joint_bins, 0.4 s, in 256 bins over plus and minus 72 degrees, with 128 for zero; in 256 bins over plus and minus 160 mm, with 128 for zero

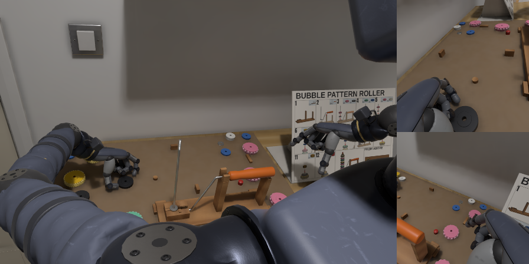R joints 56 93 -68 133 76 -35 49, 416 -265 188, -3 45 -89, 100 7 0, 72, tips 15 -12 123, 15 105 124, 6 44 75, -10 40 66, -21 39 60. L joints 64 32 -80 45 124 -67 -52, 595 193 15, -38 -25 -89, -55 84 0, 36, tips 15 -12 111, 15 -81 112, 6 -44 74, -10 -40 66, -21 -39 60. Torso joints 705. Base. Camera -45 266 670, 74 -33 -58, -33 -94 11

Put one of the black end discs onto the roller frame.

128 128 128 128 128 128 128 190 128 128 128 128 128 128 128 128 128 128 128 128 128 128 128 127 128 128 128 128 129 127 90 128 127 127 129 129 127 128 128 128 128 128 128 128 128 128 128 128 128 128
